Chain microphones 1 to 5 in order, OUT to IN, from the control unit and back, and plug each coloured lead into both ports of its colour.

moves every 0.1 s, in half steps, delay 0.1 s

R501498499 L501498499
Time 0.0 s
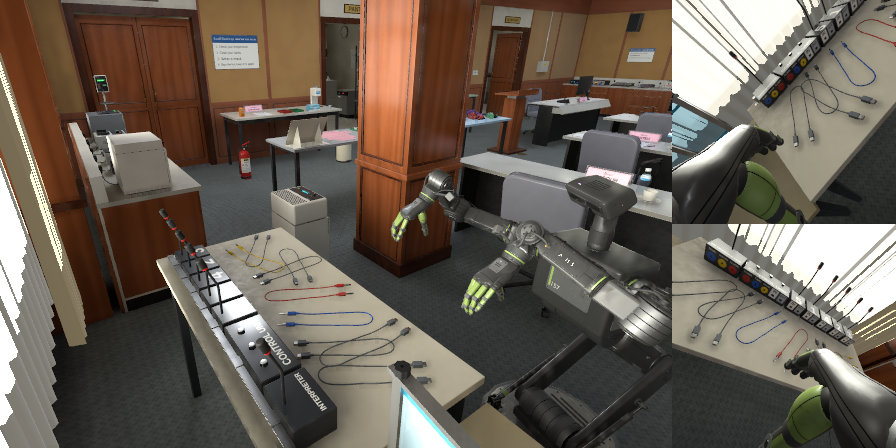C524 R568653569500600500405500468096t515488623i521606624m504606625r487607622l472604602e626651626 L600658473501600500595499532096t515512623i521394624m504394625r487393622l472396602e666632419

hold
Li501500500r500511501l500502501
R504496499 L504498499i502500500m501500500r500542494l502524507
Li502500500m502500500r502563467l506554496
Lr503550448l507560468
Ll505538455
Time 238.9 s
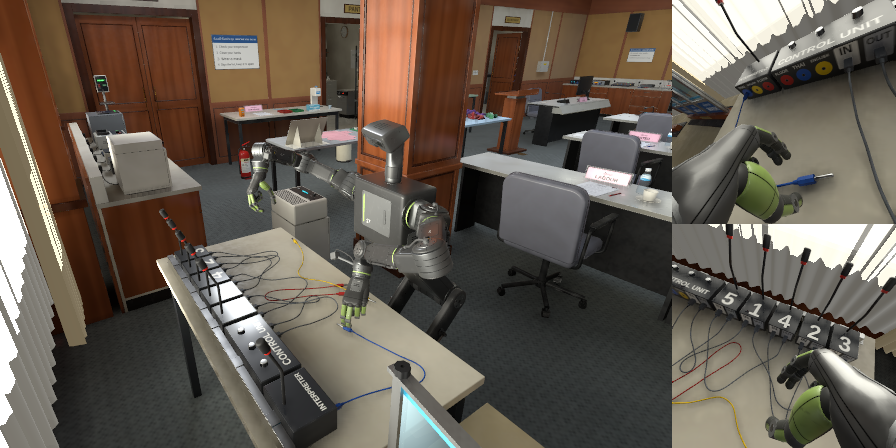C524 R429640614548587488423535447044t515517624i524576625m507577625r490541566l479539560e462618693 L509698506497600502534500594044t515483625i523424626m507424625r490460565l479461559e561624470

hold
hold
L500514500500514500500t500492500i500506500m500504501
L499528501500526500500
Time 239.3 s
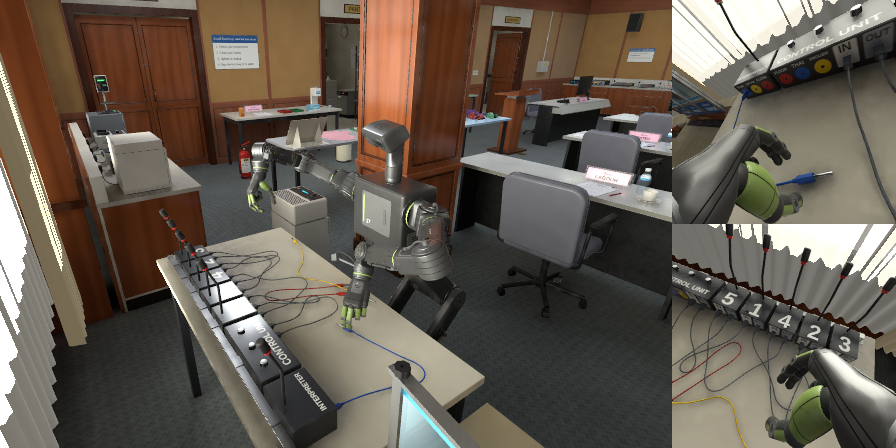C524 R429640614548587488423535447044t515517624i524576625m507577625r490541566l479539560e462618693 L509699506497600502535500594043t515482625i523424626m507424625r490460565l479461559e561624470

L499534501500522500500i500506499m500505500
L500532500499516501500t500494500i500506500m500506500
L500524500t500495500i500505500m500506500
L503514500500502500500t500495500i500505500m500505500
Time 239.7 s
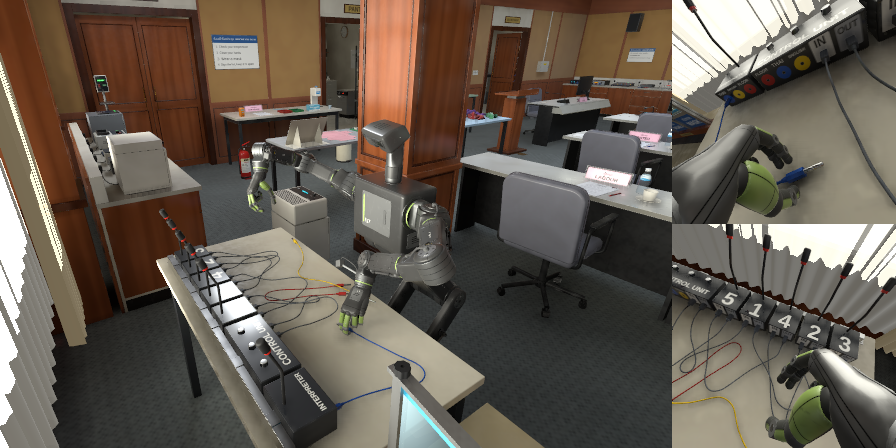C524 R429640614548587488423535447044t515517624i524576625m507577625r490541566l479539560e462618693 L508707506497600501549500587025t515472625i523433626m506432626r490460565l479461559e563628469

Lt500495500i500506500m500506500
Lt500495500i500505500m500506500
Lt500494500i500505500m500506500
Lt500493500i500506500m500506500
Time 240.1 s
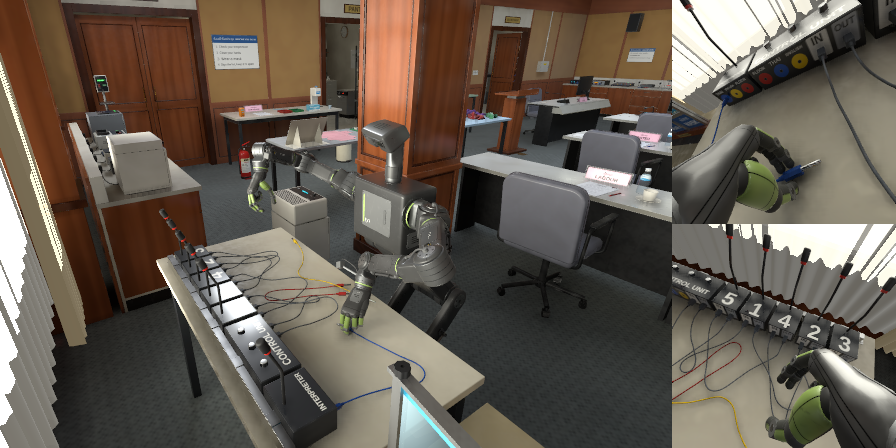C524 R429640614548587488423535447044t515517624i524576625m507577625r490541566l479539560e462618693 L509707506497600502549500587014t515468625i523440626m506439626r490460565l479461559e563628469

Lt500492499i500506500m500506500
Lt500497499m500501500
Lt501490497i499503498m500503498
Lt501483494i499506497m499506496r500499498l500500498
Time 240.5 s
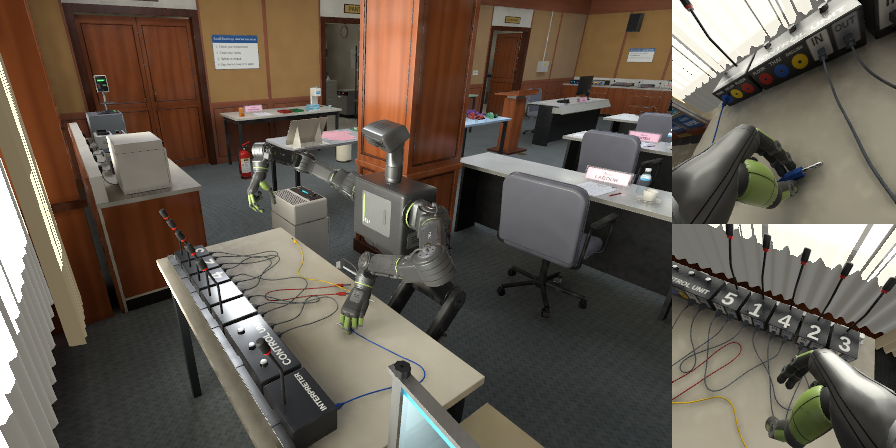C524 R429640614548587488423535447044t515517624i524576625m507577625r490541566l479539560e462618693 L508707506497600502549500587010t515467625i524443626m507442626r490460565l479461559e563628469

Lt502478492i498508496m499508496r500500497l501500497
Lt502480493
Li498509497r500500497l501499497
Lr500500497
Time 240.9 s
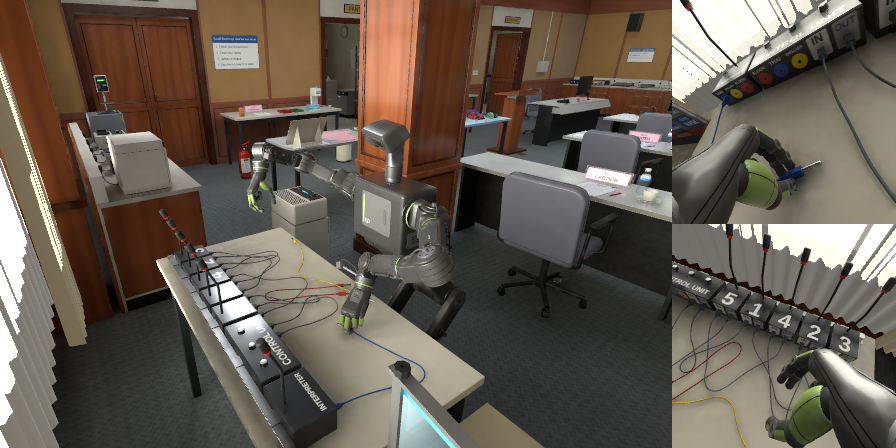C524 R429640614548587488423535447044t515517624i524576625m507577625r490541566l479539560e462618693 L509707506497600502549500587007t515465625i523442625m506442625r490460563l479461557e563628469

L501498499500498500500l500500498
L499480496500492500500r500499497l500500498
L496458493500484500500t502484495i499508497m500507497l500500498
L490446487500464500500t501487496i499507498m500505498r500499497l500499498
